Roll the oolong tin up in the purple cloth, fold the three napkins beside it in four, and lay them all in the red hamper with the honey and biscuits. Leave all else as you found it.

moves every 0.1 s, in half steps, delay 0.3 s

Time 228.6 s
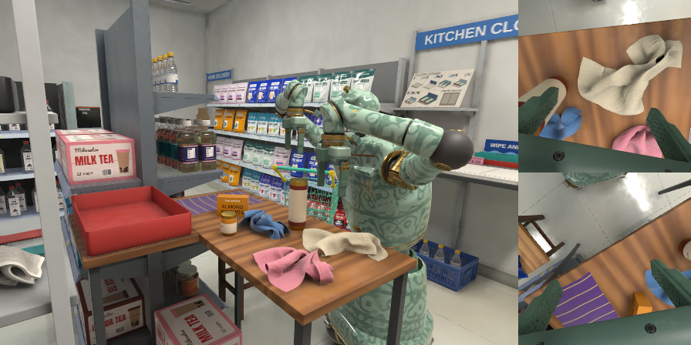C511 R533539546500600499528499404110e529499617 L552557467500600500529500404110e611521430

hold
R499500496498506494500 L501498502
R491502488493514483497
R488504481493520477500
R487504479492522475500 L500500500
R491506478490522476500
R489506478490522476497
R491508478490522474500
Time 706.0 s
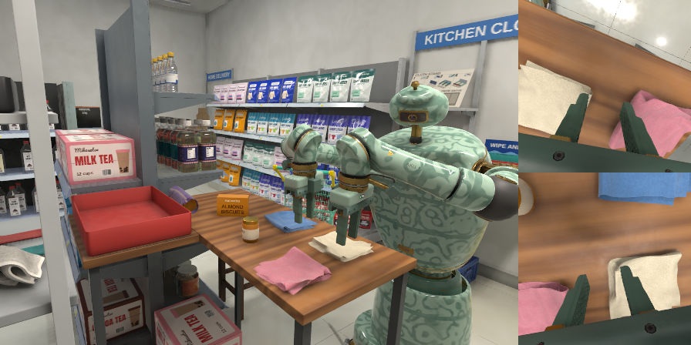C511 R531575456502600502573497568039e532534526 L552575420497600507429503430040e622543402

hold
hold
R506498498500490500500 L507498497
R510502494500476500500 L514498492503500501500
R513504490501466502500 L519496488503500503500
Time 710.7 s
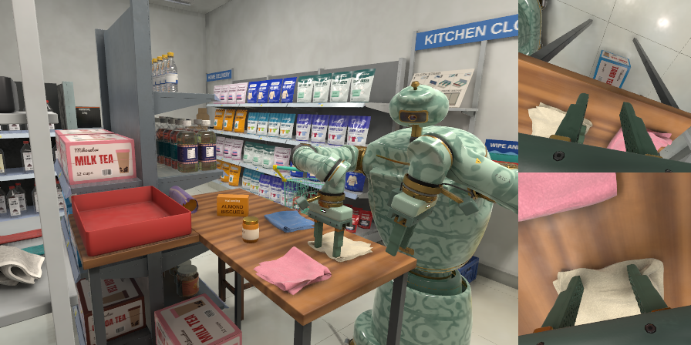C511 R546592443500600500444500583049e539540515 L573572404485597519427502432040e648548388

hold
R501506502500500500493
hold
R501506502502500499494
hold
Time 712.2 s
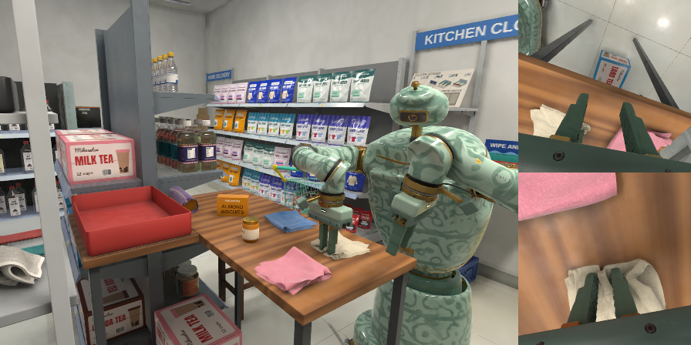C511 R546592443500600500444500583014e539539515 L573572404485597519427502432040e648548388

R501506502500500500495
hold
R501506502500498500495
R500506500502500499495
R500506500502500499495
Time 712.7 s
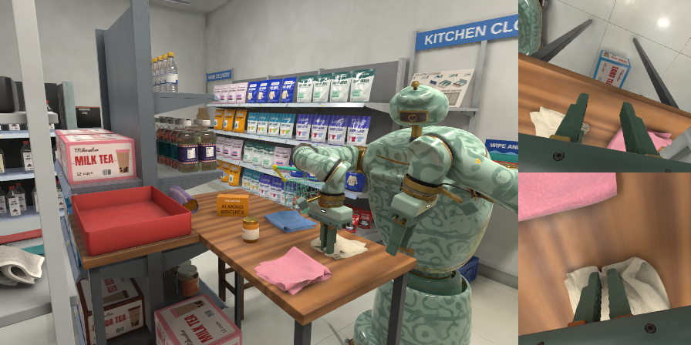C511 R546592443500600500444499583010e539539515 L573572404485597519427502432040e648548388

hold
hold
hold
R501496502
R501488504
R504480505
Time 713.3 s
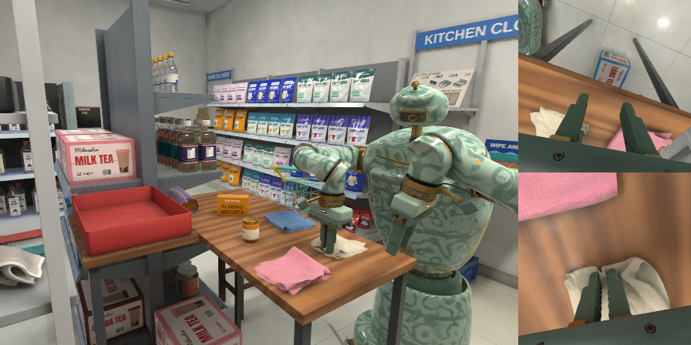C511 R546592443500600501444499583009e539539514 L573572404485597519427502432040e648548388

R507474506
R506474504
R506474504
R509472505
R509470507
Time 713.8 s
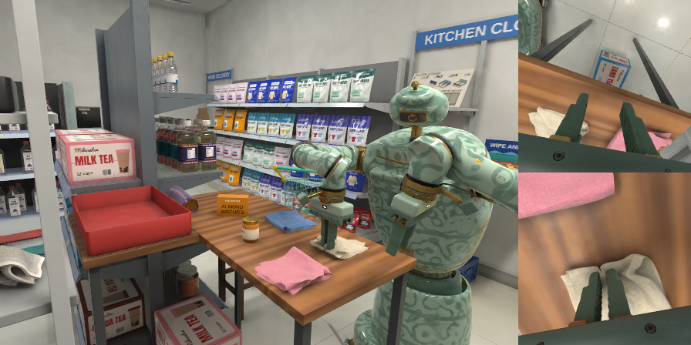C511 R547588444500600501443499582009e539536515 L573572404485597519427502432040e648548388

R509470507
R509474507
R506484504
hold
R500498500
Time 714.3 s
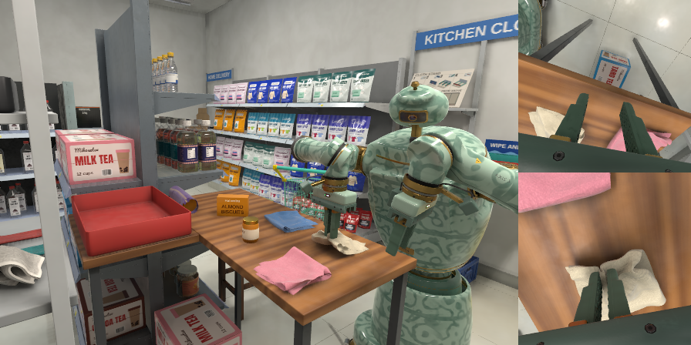C511 R549582445500600501443499582009e539533516 L573572404485597519427502432040e648548388

hold
R501498502
hold
R507488506500502500500
R515474511500504500500
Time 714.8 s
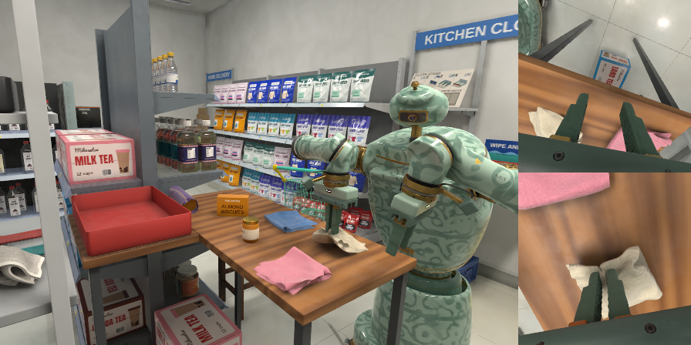C511 R549579445500600501443499582009e539531516 L573572404485597519427502432040e648548388

R519466514498504501500
R518464512500504500500
R515462511500504500500e503486501
R514460509500504500500e503484503
R513460510500504500500
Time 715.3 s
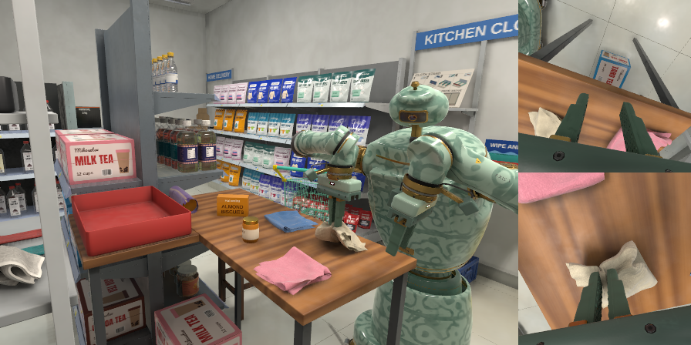C511 R552573448500600500446500584009e539528518 L573572404485597519427502432040e648548388

R512458508500506500500
R508454510498514501500
R504448511496522501500
R499442513497528503500
R494440517497528503500
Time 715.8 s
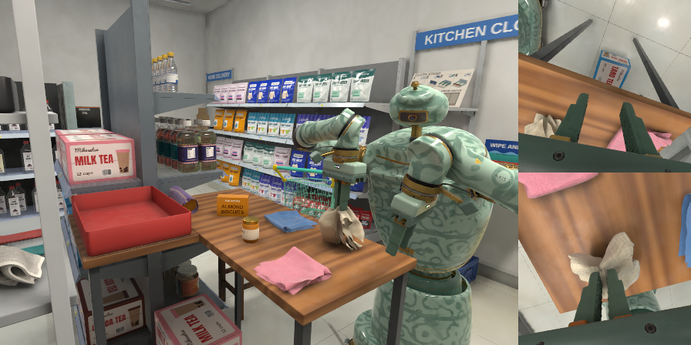C511 R555563450500600500450500587008e540523519 L573572404485597519427502432040e648548388

R492440523497528503500
R489444526497530503500
R486454525497530503500
R486466525497528503500
R485478527496530501500
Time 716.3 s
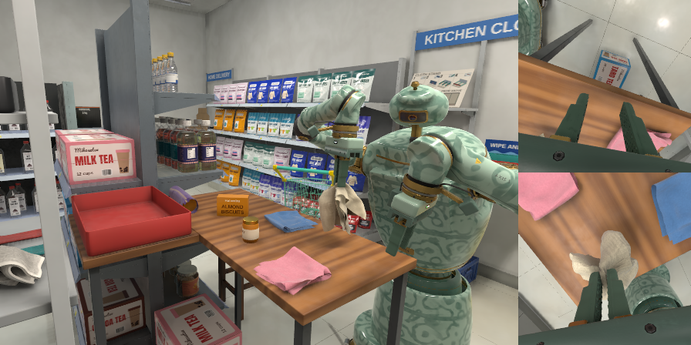C511 R554548454497600497474502596008e542515523 L573572404485597519427502432040e648548388

R483486528498534501500
R482490531497534499500
R479490534497534499500
R476492537497534499500
R475494540497534499500
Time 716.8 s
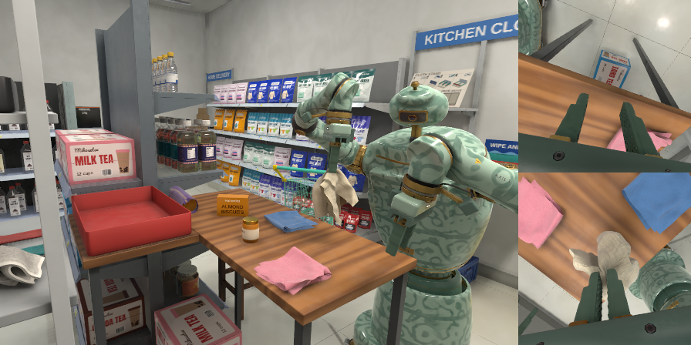C511 R550541461494600496503504600008e540510530 L573572404485597519427502432040e648548388

R474494543497534499500
R472494543498534501500
R470494544498534501500
R471494546497534499500
R471494546497534499500
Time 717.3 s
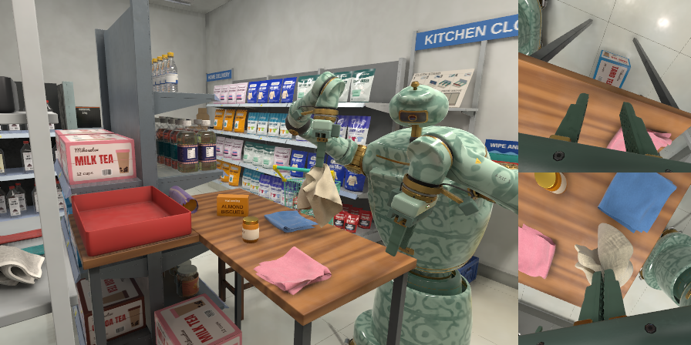C511 R542539473493600495538508592002e535511542 L573572404485597519427502432040e648548388

R469494547497534499500
R469496547497534499500e488512539
R471496546497536499500
R473498545498536501500
R472498543498534501500
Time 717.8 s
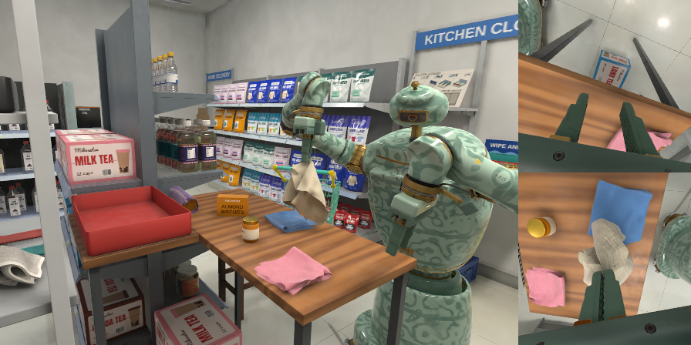C511 R533538485493600494565509575002e531513554 L573572404485597519427502432040e648548388

R474498543497532499500
R474498543497534499500
R476498542497534499500
R476498542497532499500e504500542
R477498544497532497500e506496543
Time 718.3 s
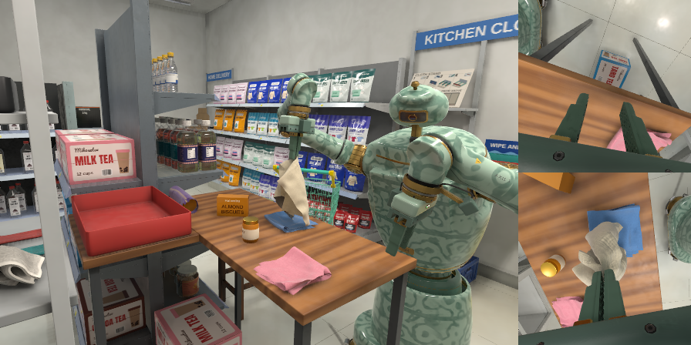C511 R527538496492599494584510553002e530515563 L573572404485597519427502432040e648548388

R477498544497534497500e502506538
R479498545497534499500e501510536
R479500545497534499500e503508535
R478498543499532498500
R478498543499532498500
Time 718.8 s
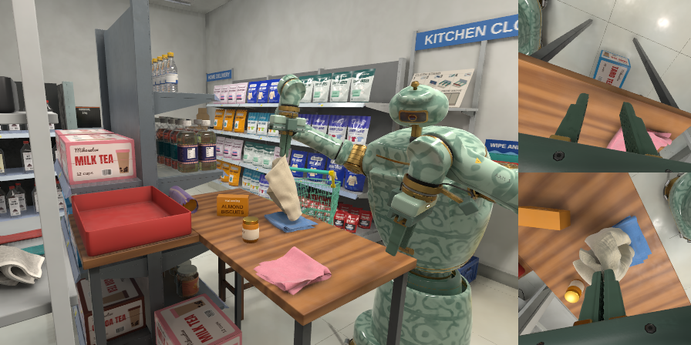C511 R520538507492599494597510524002e530517573 L573572404485597519427502432040e648548388

R479498545497534499500
R480498547497534499500e511502539
R479498545497534499500e513500538 Le496508501
R479498545497532499500
R479500545497532499500
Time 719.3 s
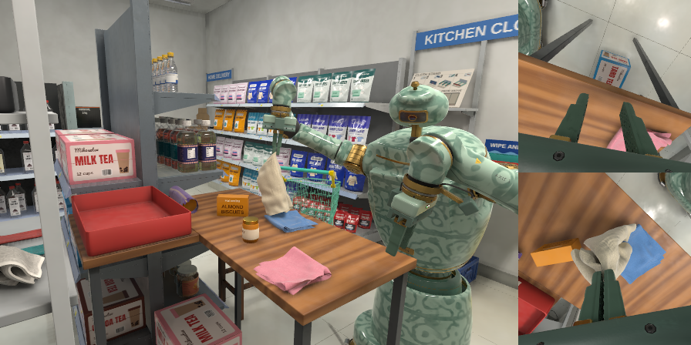C511 R514538519491599494599508493002e532519583 L573572404485597519427502432040e648548388

R480500547497534499500
R482498546497534499500
R481498544497532499500
R488498530499522498500
hold
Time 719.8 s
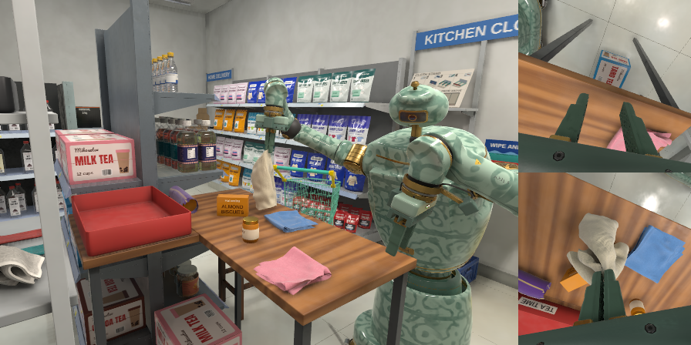C511 R508538532491599494591506459002e535521594 L573572404485597519427502432040e647549388

hold
hold
hold
hold
hold
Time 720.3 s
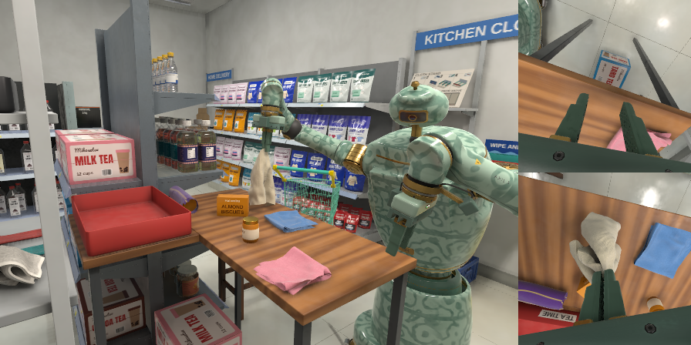C511 R506538536492599494587505451002e536521596 L573572404485597519427502432040e647549388

hold
hold
hold
hold
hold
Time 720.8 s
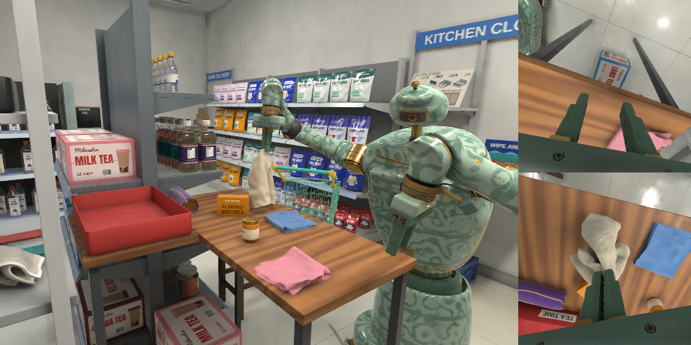C511 R506538536492599494587505451002e536521596 L573572404485597519427502432040e647549388

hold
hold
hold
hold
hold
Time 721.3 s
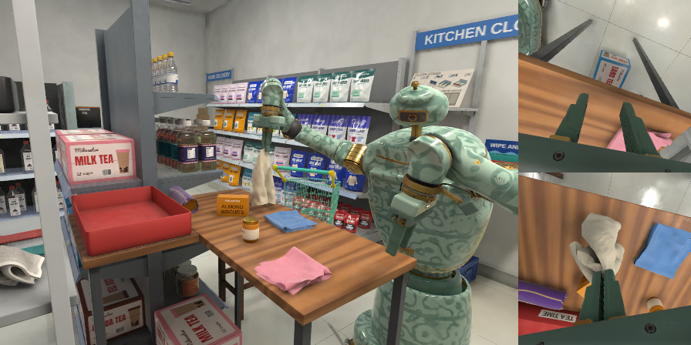C511 R506538536492599494587505451002e536521596 L573572404485597519427502432040e647549388

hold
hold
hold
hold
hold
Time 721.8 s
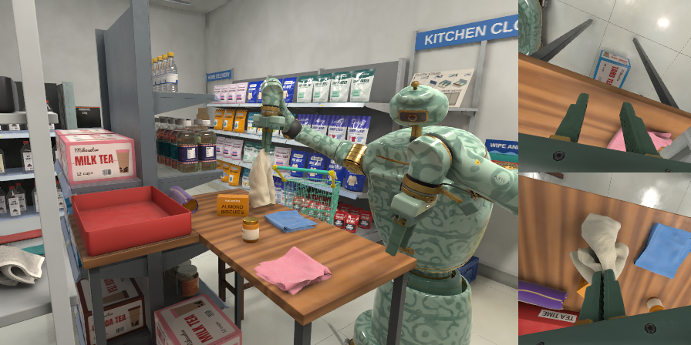C511 R506538536492599494587505451002e536521596 L573572404485597519427502432040e647549388

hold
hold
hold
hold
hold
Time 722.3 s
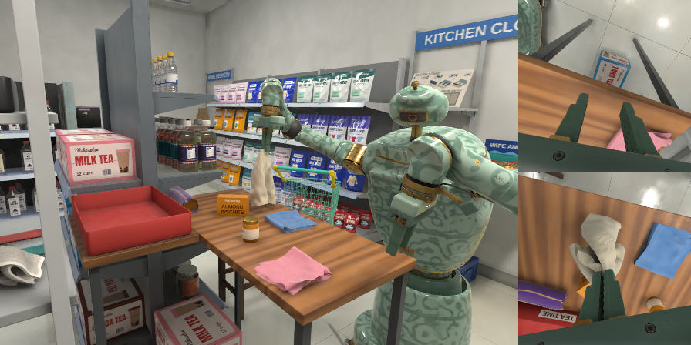C511 R506538536492599494587505451002e536521596 L573572404485597519427502432040e647549388

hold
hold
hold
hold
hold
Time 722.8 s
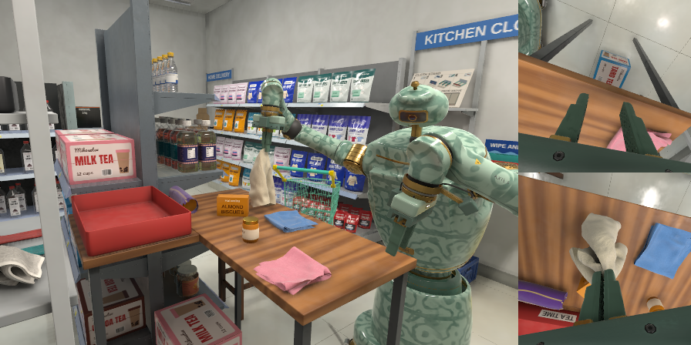C511 R506538536492599494587505451002e536521596 L573572404485597519427502432040e647549388

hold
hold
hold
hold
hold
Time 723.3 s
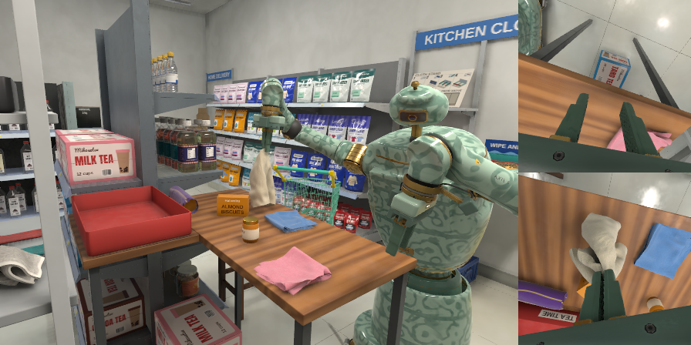C511 R506538536492599494587505451002e536521596 L573572404485597519427502432040e647549388

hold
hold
R521498509499494503500 L515498505503502503500
R543498517500486504500 L529498508507502506500
R554498517498482505500 L536498509507502508500
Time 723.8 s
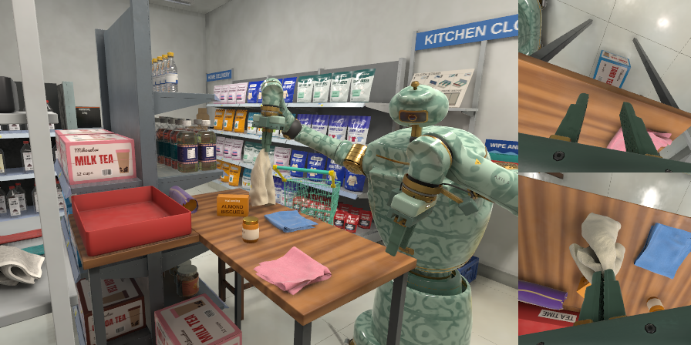C511 R506538536492599494587505451002e536521596 L573572404485597519427502432040e647549388

R553498513498482505500 L534498510509504507500
R550500508500484504500 L532500509509504507500
R548498502500482504500 L532498509509504507500
R546498497500482504500 L532498509507504506500
R542498492500482504500 L532500509507504506500
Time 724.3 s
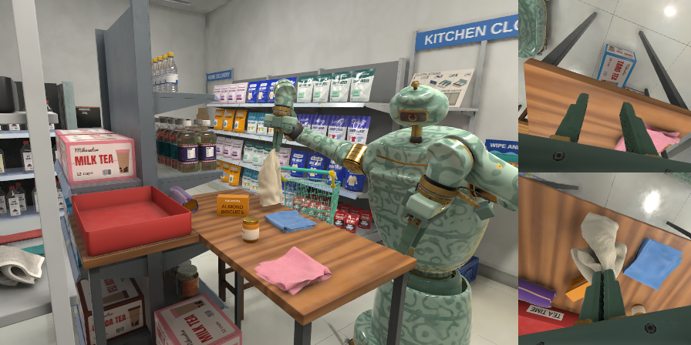C511 R517538539488599492592508462002e538523602 L580572406480595526425502433040e655552386

R539500484501482502500 L530498510509504507500
R539500480503482501500 L529498512509504507500
R542500475503482503500 L527498513507504506500
R544500470501480504500 L527498513507504506500
R544500463501480502500 L527498513509502507500
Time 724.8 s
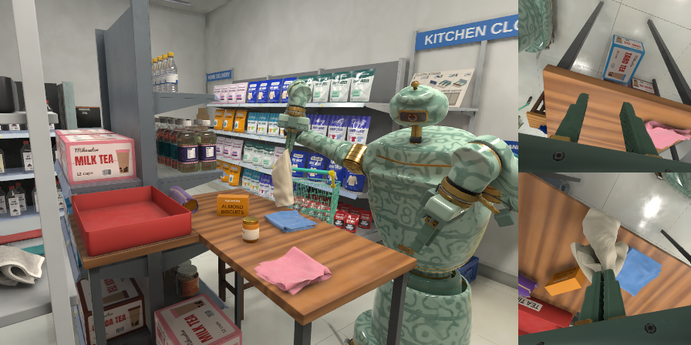C511 R528538537485598490597512478002e539524603 L588572408475591533423502436040e666555385

R545502461503482501500 L525498514509502507500
R548502457503482501500 L523498515507504508500
R547502456501480504500 L522498517507504508500
R546502454501480504500 L522498517509502505500
R545502452501482502500 L522498517509502505500
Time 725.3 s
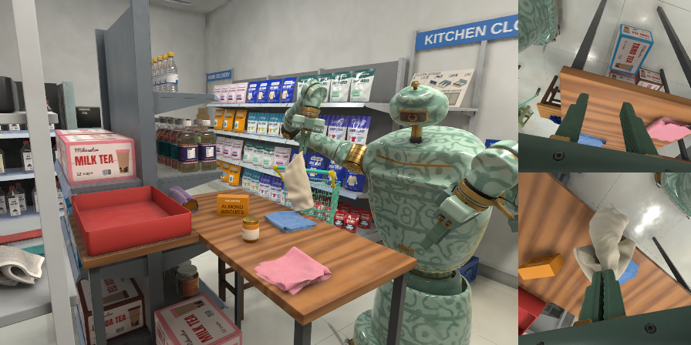C511 R540539527484598490599516496002e535521595 L595571411470587540421501438040e675557385

R543502451501482502500 L519500516507502506500
R541502451501480502500 L520500518507502506500
R542500453503480501500e496482441 L520500518509502505500
R538500455503482501500 L519500516509500505500
R538500455501482504500 L519502516507500506500
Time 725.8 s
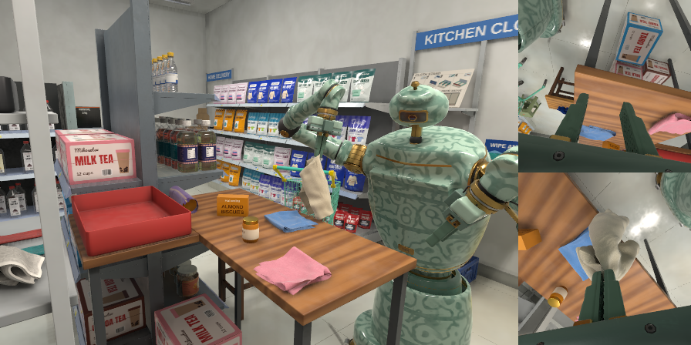C511 R552539514483598489597519514002e531517580 L600571416466582546420500440040e684558386

R538502455501482504500 L519502516507502506500
R539502452503482501500 L519502516509502507500
R539502452503482501500 L519504516509502507500
R539500452503482501500 L519504514507502506500
R537500453503482501500 L517502517507502506500
